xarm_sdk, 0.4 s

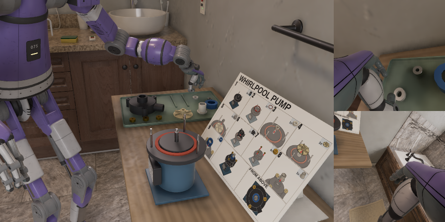R 391 -344 222, 0 0 -100, 100 0 0, 96, tips 15 -12 123, 21 106 124, 4 106 125, -13 107 122. L 344 614 40, 0 0 -100, -13 -99 0, 25, tips 16 -19 106, 16 -74 107, 7 -43 74, -10 -40 66. Base. Camera 921 -576 596, -47 76 -45, 85 53 1
right.set_servo_cartesian([391.1, -344.5, 221.9, 180.0, 0.0, 90.0])
right.set_gripper_position(850)
right.move_thumb(15.0, -12.0, 123.1)
right.move_index(21.1, 105.6, 124.2)
right.move_middle(4.0, 106.3, 125.3)
right.move_ring(-12.5, 106.7, 121.6)
left.set_servo_cartesian([344.2, 613.9, 39.9, -179.8, -0.2, -7.6])
left.set_gripper_position(220)
left.move_thumb(16.0, -19.0, 106.4)
left.move_index(16.4, -74.2, 107.4)
left.move_middle(6.5, -43.4, 73.9)
left.move_ring(-10.0, -40.2, 65.9)
base.move(0.0, 0.0, 0.0)

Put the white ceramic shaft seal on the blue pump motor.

right.set_servo_cartesian([391.4, -344.5, 221.7, 180.0, 0.0, 90.0])
left.set_servo_cartesian([339.8, 604.0, 33.9, -179.8, -0.2, -9.6])
left.move_thumb(15.9, -18.8, 106.3)
left.move_index(16.0, -74.1, 107.3)
left.move_ring(-9.9, -40.2, 66.0)
base.move(0.2, 0.1, 0.0)
